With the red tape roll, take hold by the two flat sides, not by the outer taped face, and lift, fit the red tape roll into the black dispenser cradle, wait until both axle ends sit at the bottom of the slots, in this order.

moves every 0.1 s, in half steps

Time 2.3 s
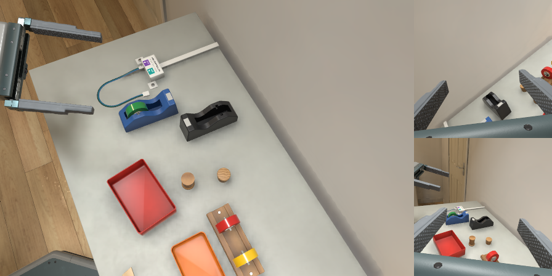C566 R502610235504518598600502495128e483675136 L457623335598517499494527404128e320658334

R499498497 L499498497
L517502493498498504500
L548508487496494507500
L582516474493490512500
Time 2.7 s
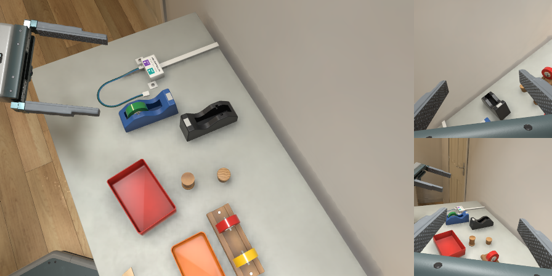C566 R502610235505518598600502495128e483675136 L462624334598520501495526403128e324659335

L607522463490486518500
L614524446488484521500
L613524432488482523488
L601526416488482523500
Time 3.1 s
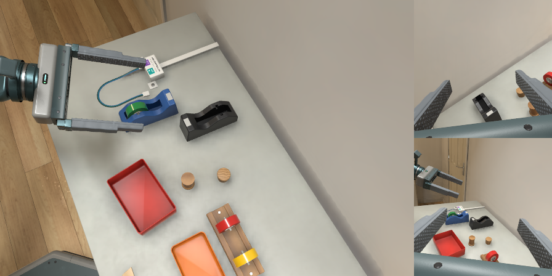C566 R502610235505518598600502495128e483675136 L481629326595531508502519402116e355668336

L589528403488480523487
R496498498 L576532394487480525500
L565536385486478526485
L553536386485480528500e660484449
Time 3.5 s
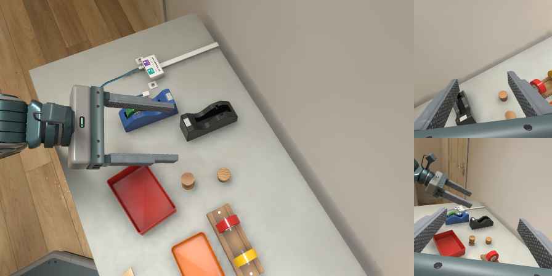C566 R502610235505518598600502495128e483675136 L494635308588545516512512401087e388672325

L544538394485480528500e630440505
L538538409486480526484e611412538
L542548418485478528500e611414522
L551556416481476531484e620422493
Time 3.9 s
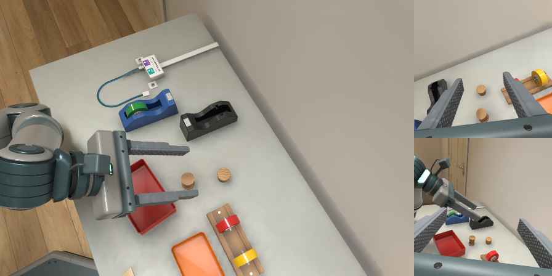C566 R502610235505518598600502495128e483675136 L502642293577559522523506403057e409662326

L559564416479474534500e621426475
L566568420481474535500e614424471
L568576434481474535500e598424471
L565582447480476532500e581428476
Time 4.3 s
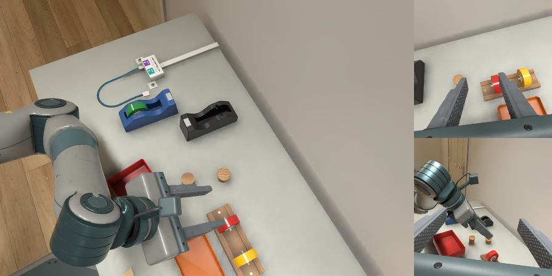C566 R502610234505518598600502495128e483675136 L513654280560576526537502407056e428649321

L555582466484480525500e557436492
L543574485488486518500e536448506
L525550496e517464511
hold
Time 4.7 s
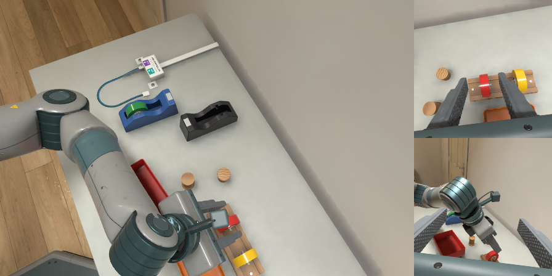C566 R502610234504518598600502495128e483675136 L521666277549583526545501411056e437640320

L502508501
hold
hold
hold
hold
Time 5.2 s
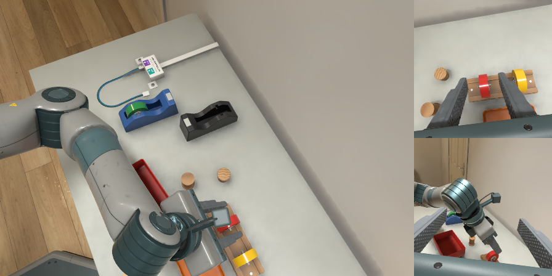C566 R502610234504518598600502495128e483675136 L521667277550583525544500410056e436639321

hold
L496496500
hold
L495496502
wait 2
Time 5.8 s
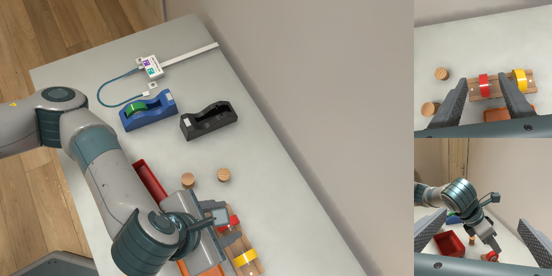C566 R502610234504518598600502495128e483675136 L521666277550583525544500410056e436639321

hold
L501518503e498494508
L504540505e495490513
L508554507500498500500e495484518
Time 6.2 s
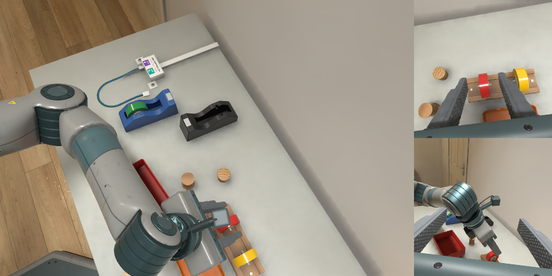C566 R502610234504518598600502495128e483675136 L521670277550583525544501410056e436638322

L510554508e497480519
L508542507e500480516
L506530506e500484513
L503516504e500488509
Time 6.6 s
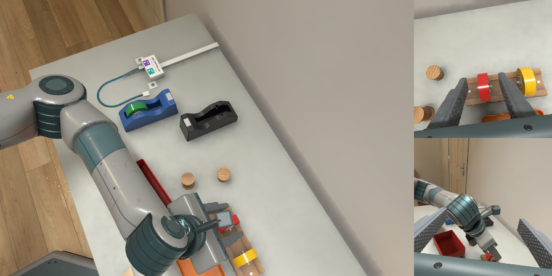C566 R502610234504518598600502495128e483675136 L523677278549583526545501411056e436635325

hold
hold
L497498501500500500460
L497498501500500500460
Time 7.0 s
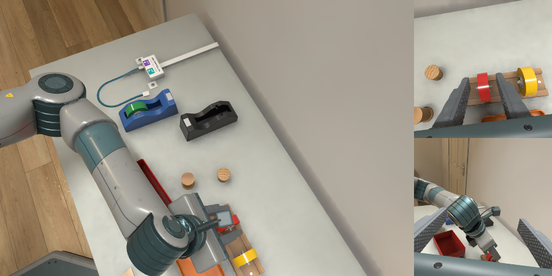C566 R502610234504518598600502495128e483675136 L523678278549583525545500411032e436634325

L497498501500500500460
L497498501500500500482
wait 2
L496474503
L495448509e511456517
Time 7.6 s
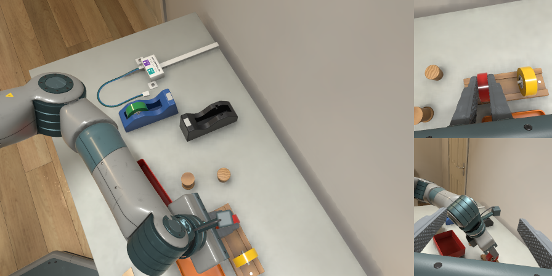C566 R502610234504518598600502495128e483675136 L523678278549583525545501411018e436634325

L493420526e509428534
L489406544e499420547
L483406568501500498500
L479414589
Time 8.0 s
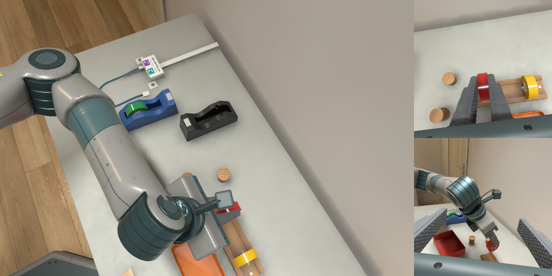C566 R502610234504518598600502495128e483675136 L522664284550583526545501411018e436622332

L474430606501502498500
L472444617
L471460623501502498500
L472472626502500496500
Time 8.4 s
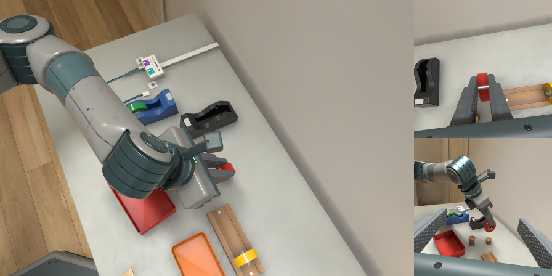C566 R502610234504518598600502495128e483675136 L518654303551582525544500410018e425616344

L473486629
L471496628502500496500
L471510628502500496500e408494552
L472520626
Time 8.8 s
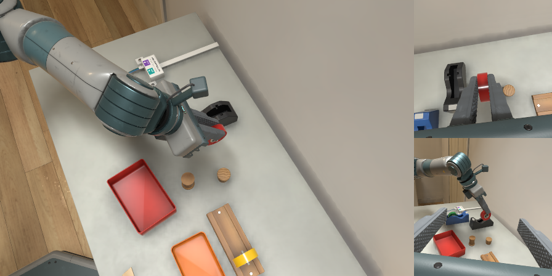C566 R502610234504518598600502495128e483675136 L514653324552581526544500410018e410615354

L473534615502502496500
L478546599502502496500
L482552570
L489552544502500496500
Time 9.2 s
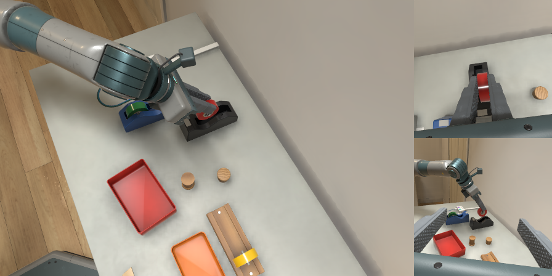C566 R502610235504518598600502495128e483675136 L510660342554580526543500410018e397616360

L494536519
hold
L497504501
hold
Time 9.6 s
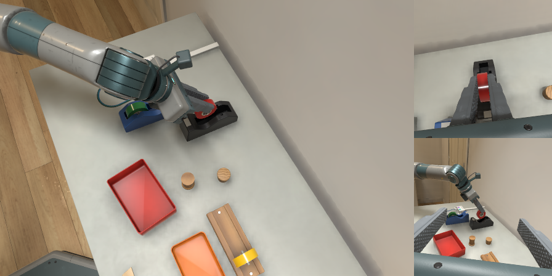C566 R502610235504518598600502495128e483675136 L510665345555580526543500410018e395619360

L498498499
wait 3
L499496497
hold
hold
L501498498
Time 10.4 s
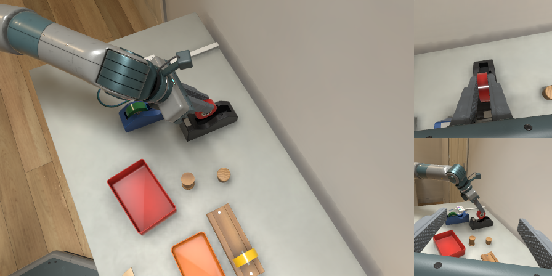C566 R502610235504518598600502495128e483675136 L510665344554580526543500410018e395619360

L504500500
L508502502
L509502505
L511504506
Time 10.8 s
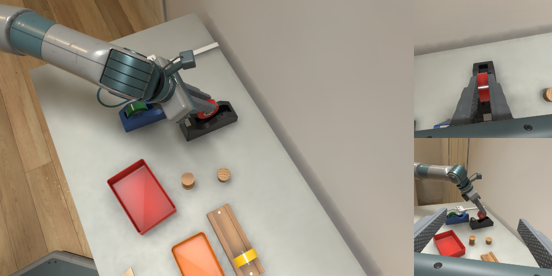C566 R502610235504518598600502495128e483675136 L511665345554580526543500410018e396619359

L511504506
L511504504
L510504503
L511504501
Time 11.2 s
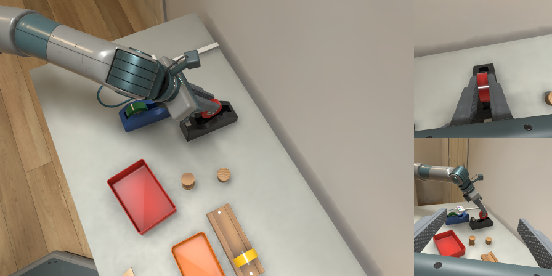C566 R502610235504518598600502495128e483675136 L513666346554580526543500410018e397619359

L510504503
L510504503
L510504503
L510504503
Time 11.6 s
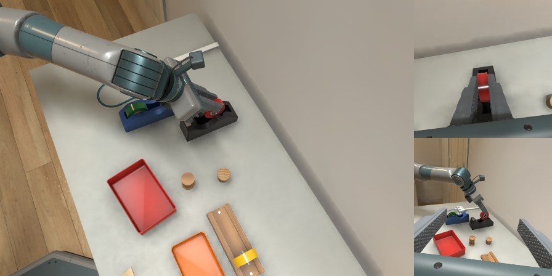C566 R502610235504518598600502495128e483675136 L515668347554580526543500410018e399620358

L510504503
L509506505
L510506503
L510506503
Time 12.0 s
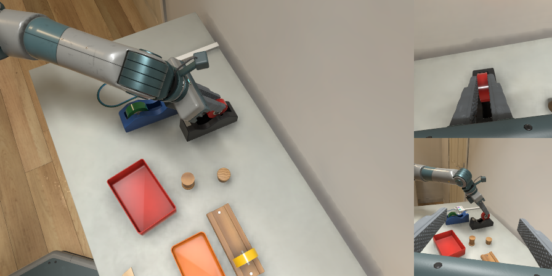C566 R502610235504518598600502495128e483675136 L517669347554580526543500410018e400621357

L510506503
L508508502
L506508501
L504510502
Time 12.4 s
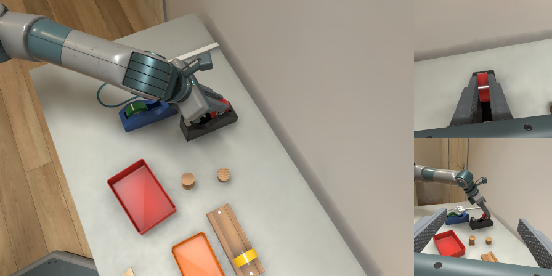C566 R502610235504518598600502495128e483675136 L519671348554580527543501410018e401621357

L502512501
L500512500
L498512499
L498512499
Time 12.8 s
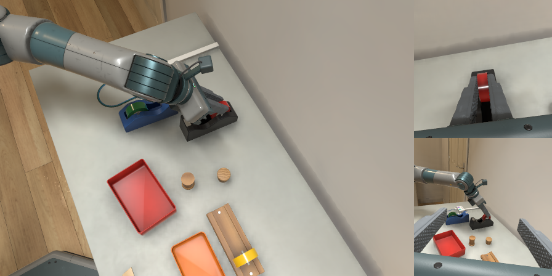C566 R502610235504518598600502495128e483675136 L519673348554580526543500410018e401622356

L498512499
L498512499
L498512499
L498510499
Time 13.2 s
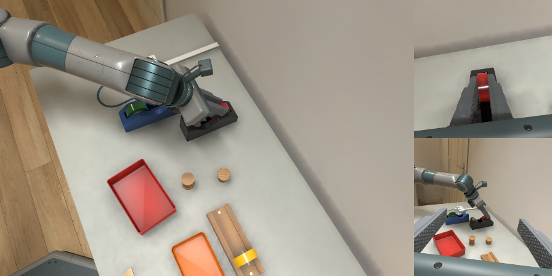C566 R502610235504518598600502495128e483675136 L519675348554580526543500410018e401624356

hold
hold
L498498499500500500526
L496492498500500500540e505488503
L493478496500500500540e502484505
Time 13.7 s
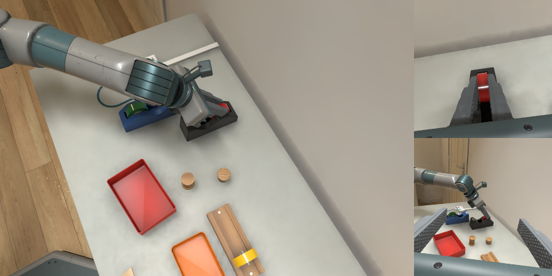C566 R502610235504518598600502495128e483675136 L519676348555580527543500410018e401624356

L489460494500500500540
L482438490500500500537
L474424488
L468416483
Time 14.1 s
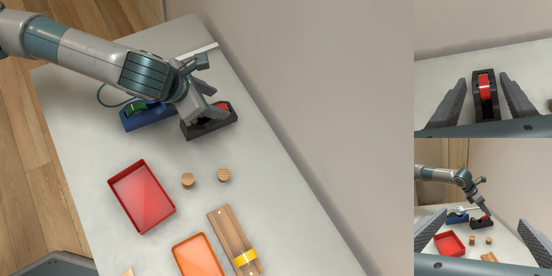C566 R502610235504518598600502495128e483675136 L517667347555579527543500410060e400620358

L466414484
L466420484
L469432485
L478454490
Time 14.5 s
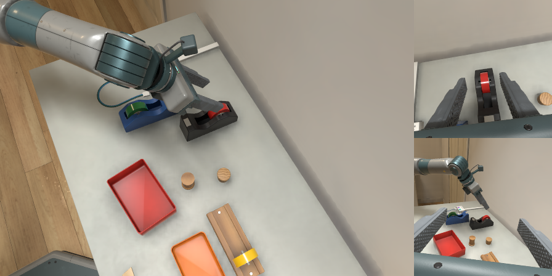C566 R502610235504518598600502495128e483675136 L511654344555579527543501410060e398614360

L487476495
hold
hold
hold
